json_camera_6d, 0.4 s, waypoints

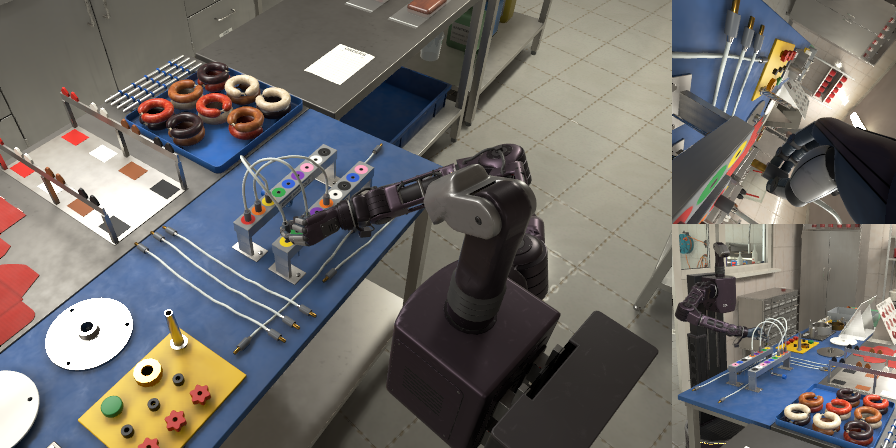R -103 8 1262, -86 -15 49, -46 64 -61, 10, tips 12 27 105, 20 48 105, 5 50 105, -9 36 47, -18 35 43. Base. Camera 1077, 0 -68 -73
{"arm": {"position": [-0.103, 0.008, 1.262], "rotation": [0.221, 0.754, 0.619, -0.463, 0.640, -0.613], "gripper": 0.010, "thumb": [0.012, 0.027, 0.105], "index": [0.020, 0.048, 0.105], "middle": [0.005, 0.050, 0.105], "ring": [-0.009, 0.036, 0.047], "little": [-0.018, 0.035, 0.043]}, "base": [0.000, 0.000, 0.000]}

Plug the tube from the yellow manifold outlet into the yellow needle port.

{"arm": {"position": [-0.106, 0.020, 1.277], "rotation": [0.223, 0.754, 0.617, -0.464, 0.639, -0.613], "gripper": 0.000, "thumb": [0.016, 0.052, 0.094], "index": [0.017, 0.034, 0.098], "middle": [0.004, 0.042, 0.101], "ring": [-0.009, 0.036, 0.047], "little": [-0.018, 0.035, 0.042]}, "base": [0.000, 0.000, 0.000]}
